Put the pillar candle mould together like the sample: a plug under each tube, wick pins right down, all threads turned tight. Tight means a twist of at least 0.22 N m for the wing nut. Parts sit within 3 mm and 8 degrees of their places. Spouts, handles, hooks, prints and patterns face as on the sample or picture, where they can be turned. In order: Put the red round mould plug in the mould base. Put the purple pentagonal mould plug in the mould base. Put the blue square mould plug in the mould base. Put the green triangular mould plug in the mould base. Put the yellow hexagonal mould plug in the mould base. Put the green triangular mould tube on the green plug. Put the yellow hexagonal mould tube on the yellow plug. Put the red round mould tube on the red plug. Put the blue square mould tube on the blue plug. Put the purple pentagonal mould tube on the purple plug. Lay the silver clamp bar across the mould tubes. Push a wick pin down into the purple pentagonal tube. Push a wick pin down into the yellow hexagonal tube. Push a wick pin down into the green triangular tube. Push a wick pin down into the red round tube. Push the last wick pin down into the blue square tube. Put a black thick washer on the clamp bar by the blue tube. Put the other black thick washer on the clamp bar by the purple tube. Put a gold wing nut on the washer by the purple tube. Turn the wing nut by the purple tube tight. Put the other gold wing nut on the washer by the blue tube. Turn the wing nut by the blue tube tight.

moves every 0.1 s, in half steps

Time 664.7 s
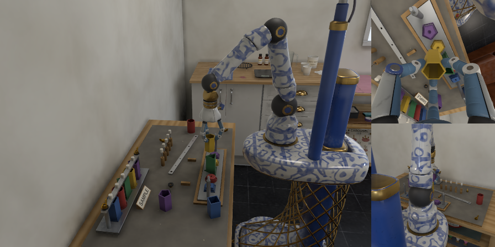C527 R520660534500600500535500406036t500475646i523513646m478513646e584550553

R529564486
R513548494
R503526498
Rt500519492i477487488m523485488
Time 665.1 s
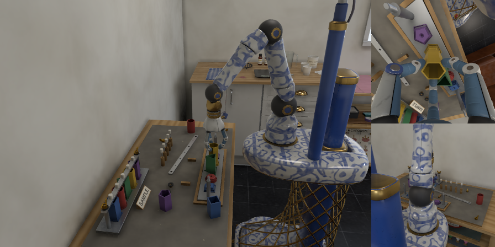C527 R523669533501600500535500407036t500475646i523513646m478513646e579551552

Rt500515494i482490491m518487491
hold
hold
hold
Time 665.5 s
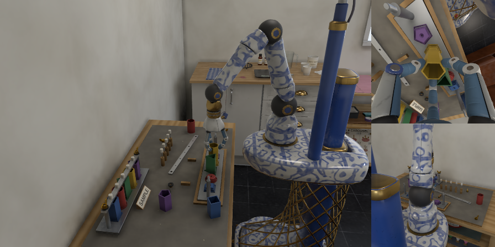C527 R523669533501600500535500407036t500475646i523513646m477513646e579551552

R499510503
R500520504502498499500
R499520503
R500516500
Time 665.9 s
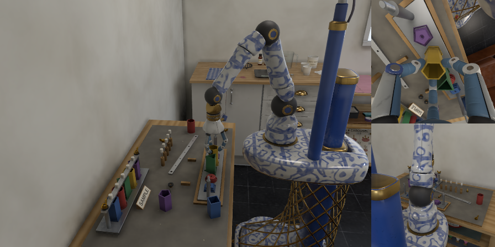C527 R523673533501600501536500407036t500475646i523513646m477513646e577552552

R500514500
R501516502
R500518500t500517493i480488490m522487489
R500520500t500519491i478486488m524485486
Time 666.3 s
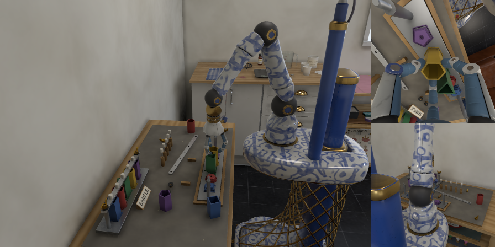C527 R523674533501600501536500407036t500475646i523513645m477513646e575552552

Rt500522490i475485486m527484485
Rm527485485
R500514500
hold
Rt500525488i471483483m530482482
R500506500t500530484i465480477m536479475
R500500500t500523489i472484484m529483483
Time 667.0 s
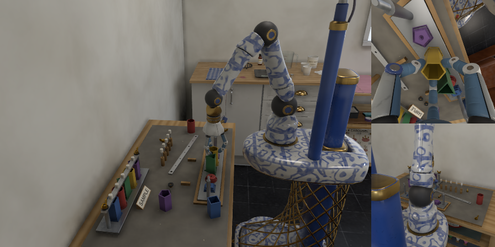C527 R523675533501600501536501407035t500475646i523513645m478513646e575552552

Rt500508497i490494496m511494496
Rt500499500i501500500m499500500
Rt500499500i501501500m499501500
Rt500498500i501501500m499501500
Rt500498500i501501500m499501500
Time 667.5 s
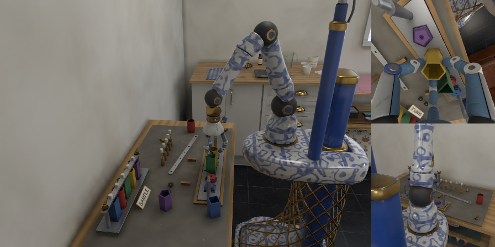C527 R523675533501600501536500407040t500473646i525514646m476514646e575552552

Rt500497500i502501500m498501500
hold
Rt500498500m498501500
Rm498501500
R501494502t500498500i501501500
R499474503
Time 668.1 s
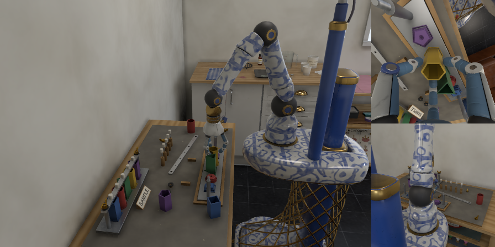C527 R523675533501600501536500407046t500469646i527515646m473516646e575552552

R498454508t500496500i503502500m497502500
R491444534t500496500i504503500m496502500
R483446563
R475466587
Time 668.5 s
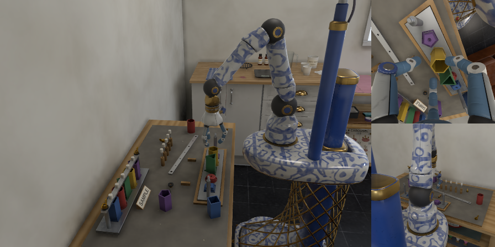C527 R521664540501600500536500407055t500464646i531518646m469518646e583550554

R471488599500502500500
R469498608
R470500609
R471500606
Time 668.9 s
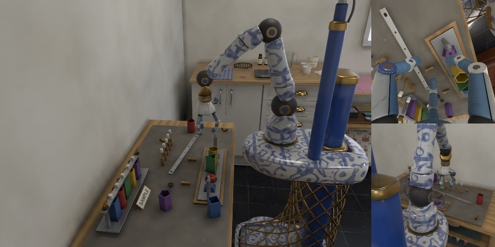C527 R515662559501600500536499407056t500464646i531519646m469518646e580551559

R471502604e469512522
R471500606
R471500606
R471500606
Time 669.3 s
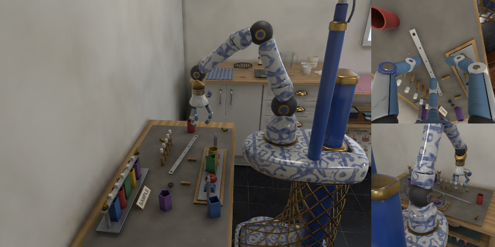C527 R508662584501600499536499407056t500464646i531519646m469518646e572554565

R471500606
R470500605503502501500
R471502604
R473512598
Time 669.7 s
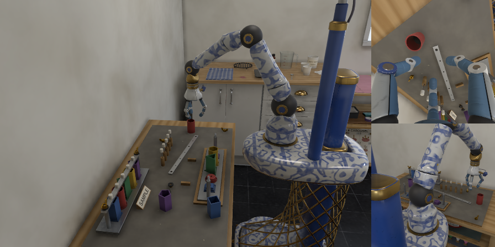C527 R502662607501600500535499406056t500464646i531519646m469518646e564560575

R475522587
R483534556
R492538524
R498524504
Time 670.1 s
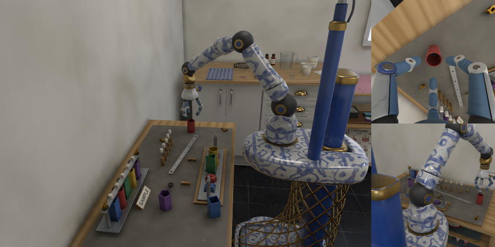C527 R498669620501600500535499406056t500464646i531519646m469518646e558566582

R499508498500500500500
hold
hold
R503514498
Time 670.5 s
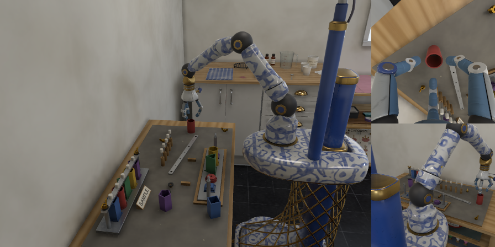C527 R498670620501600500535499406056t500464646i531519646m469518646e558566583

R504530495499500503500
R502538496
R502538499
R500532500
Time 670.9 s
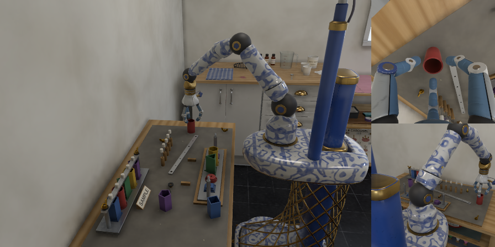C527 R499677619500600499535499406056t500464646i531519646m469518646e556568584

R500522500
R500512500
hold
hold
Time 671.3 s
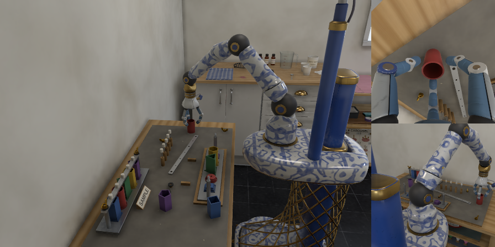C527 R498680619500600499535499406056t500464646i531519646m469518646e555569585

Rt500502500i499499500m502499500
Rt500504500i497498500m504498500
hold
Rt500504500i497498500m504498500
Rt500504500i497498500m504498500
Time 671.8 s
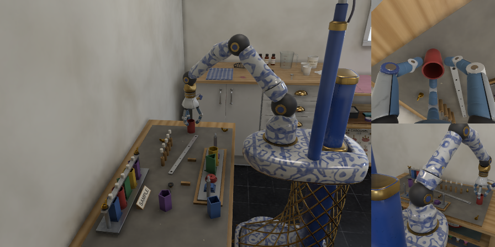C527 R498680619500600499535500406047t500469646i528516646m473516646e555569585

Rt500504501i497498501
Rt500504501i497498501m504498501
Rt500505500i497498500m504498500
Rt500500499i496497500m499500500
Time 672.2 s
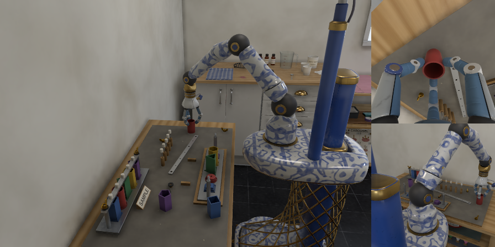C527 R498680619500600500535500406041t500473647i526515647m476515647e555569585

Rt500502499i498499499m502498499
Rt500510497i489493496m512492495
Rt500518493i481489491m522487490
R501496497t500519492i478488489m523486488
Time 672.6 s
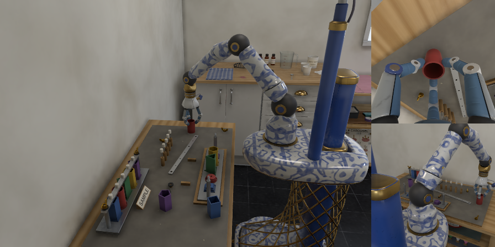C527 R498680619500600499535500406038t500474646i524514646m477514646e555569585

R502478492t500516493i481489491m520488490
R503460479t500516494
R509458447
R513464413
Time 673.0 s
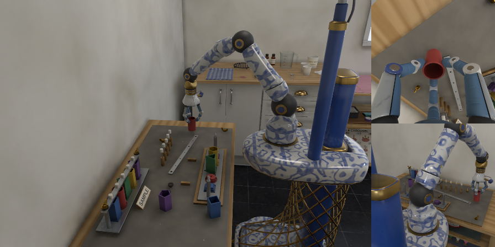C527 R500673611500600500535500406038t500474646i524514646m477514646e558565581

R516468395
R518470394t500518493i479488490m522486489
R517470392t500520492i476487488m524484487
R518470391t500522490i474485486m526483485
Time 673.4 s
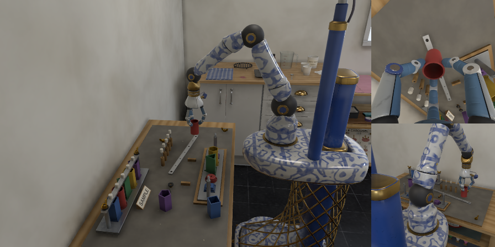C527 R503667588500600500535500406037t500474646i523514646m477514646e566557569

R518470391
R518470394
R515470393
R515470393
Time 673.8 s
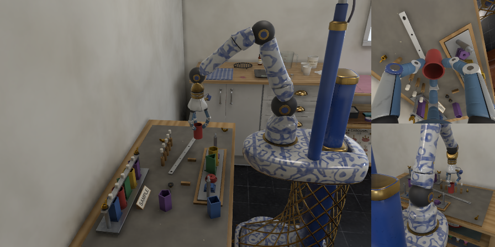C527 R507660566500600500535500406037t500474646i523514646m477514646e574553561

R518470394
R518470394
R518470394
R516470395
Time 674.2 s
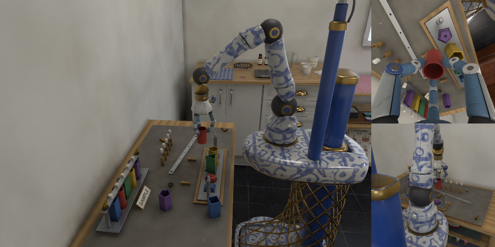C527 R511654543500600501535501406037t500474646i523514646m477514646e580551555

R515470393
R517472392
R517476392
R518486394
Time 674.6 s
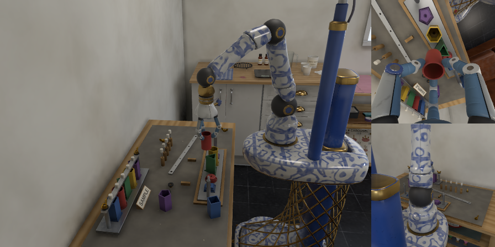C527 R515648520500600501535501406037t500474646i523514646m477514646e582550551

R516512399497500499500
R514542410t500519492i478487488m523484487
R508572438t500521491i476486487m525483486e458516468
R505588463498500501500t500522490i475485486m526482484
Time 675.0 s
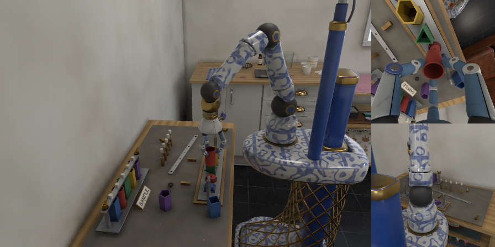C527 R517659504501600501535500406037t500474646i523514646m477514646e575553545

R503576486
R499554498
R499528503
hold
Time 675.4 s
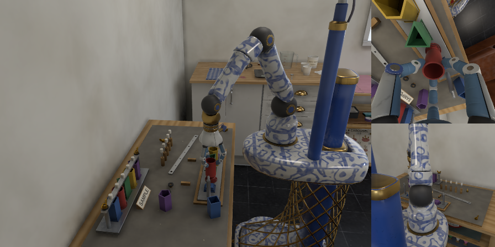C527 R517669503500600500535500406037t500474646i523514646m477514646e569556541

hold
hold
R502510503
R503520505501500502500
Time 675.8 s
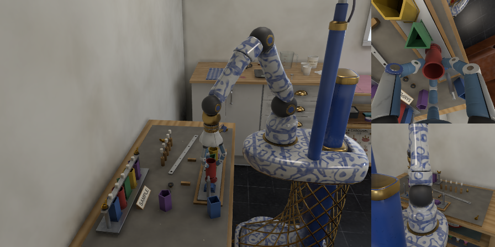C527 R518670503500600500535500406037t500474646i523514646m477514646e569556541

R503520505
R501516502
R501514502
R500516500
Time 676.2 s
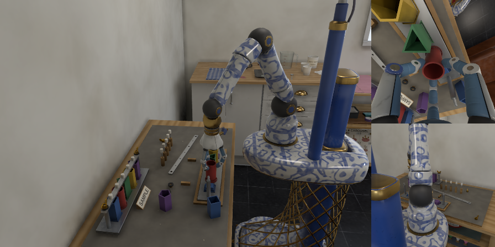C527 R518673504499600500535501406037t500474646i523514646m477514646e567557541

R500518500
R500520500
hold
R500514500m527484485
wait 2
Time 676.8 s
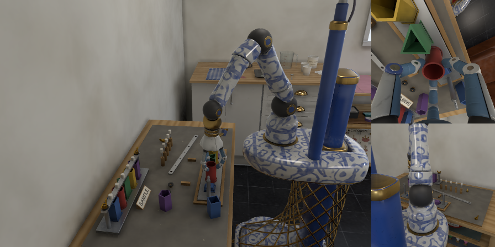C527 R518675504499600500535501406037t500474646i523514645m477514646e566557540

R500506500t500529485i467480478m535479477
R500500500t500523488i473484484m529483483
Rt500508497i490494496m510494496
Rt500499500i500500501m499500500
Rt500499500i501501500
